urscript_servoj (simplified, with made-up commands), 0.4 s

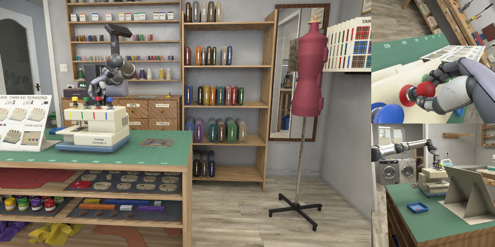R joints 100 42 -104 47 54 -89 70, 196 -695 262, 0 0 -100, -96 -29 0, 25, tips 13 20 105, 20 57 105, 5 58 105, -9 34 55. Torso joints 793. Base. Camera 722 -1871 388, -7 98 -21, 100 8 0
servoj([1.7454, 0.7258, -1.8217, 0.8273, 0.9502, -1.5500, 1.2301])
rq_move(177)
set_thumb([0.013, 0.020, 0.105])
set_index([0.020, 0.057, 0.105])
set_middle([0.005, 0.058, 0.105])
set_ring([-0.009, 0.034, 0.055])
set_torso([0.793])
set_base([0.000, 0.000, 0.0000])

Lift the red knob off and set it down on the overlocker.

servoj([1.7519, 0.7462, -1.8238, 0.7875, 0.9438, -1.5814, 1.2718])
rq_move(241)
set_thumb([0.016, 0.049, 0.093])
set_index([0.018, 0.043, 0.100])
set_middle([0.005, 0.044, 0.099])
set_ring([-0.009, 0.034, 0.053])
set_base([0.000, 0.000, -0.0001])
